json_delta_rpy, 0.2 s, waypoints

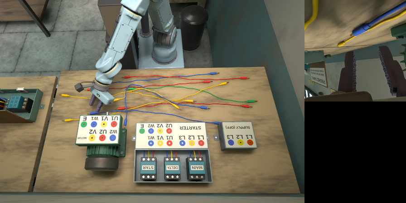R -274 -441 52, -50 -55 -67, 74 -67 0, 31. Base. Camera 13 -753 779, -3 40 -92, 100 -1 -4

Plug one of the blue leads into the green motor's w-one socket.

{"arm": {"position": {"x": -5.3, "y": -4.6, "z": -8.0}}, "base": {"forward": -0.3, "left": 0.0, "turn_left": 0.0}}
